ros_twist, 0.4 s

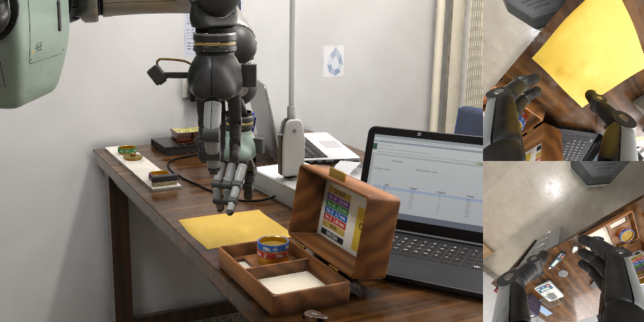R 496 -365 282, 0 0 -100, 0 100 0, 46, tips 0 -33 145, 23 31 146, 0 31 146, -23 31 146. L 494 60 89, 1 0 -100, 33 95 0, 71, tips 0 45 145, 23 -44 146, 0 -43 147, -23 -99 133. Base. Camera 610 -1378 529, -8 97 -24, 100 8 0

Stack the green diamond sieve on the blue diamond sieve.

right_twist: {linear: {x: 0.000, y: 0.001, z: 0.000}, angular: {x: 0.00, y: 0.00, z: 0.00}}
right_gripper: {position: 0.046}
right_thumb: {thumb_x: 0.000, thumb_y: 0.000, thumb_z: 0.000}
right_index: {index_x: 0.000, index_y: 0.000, index_z: 0.000}
right_middle: {middle_x: 0.000, middle_y: 0.000, middle_z: 0.000}
right_ring: {ring_x: 0.000, ring_y: 0.000, ring_z: 0.000}
left_twist: {linear: {x: -0.117, y: 0.213, z: -0.005}, angular: {x: 0.00, y: 0.00, z: -0.12}}
left_gripper: {position: 0.071}
left_thumb: {thumb_x: 0.000, thumb_y: 0.000, thumb_z: 0.000}
left_index: {index_x: 0.000, index_y: 0.000, index_z: 0.000}
left_middle: {middle_x: 0.000, middle_y: 0.000, middle_z: 0.000}
left_ring: {ring_x: 0.000, ring_y: -0.007, ring_z: -0.007}
cmd_vel: {linear: {x: 0.000, y: 0.000}, angular: {z: 0.000}}
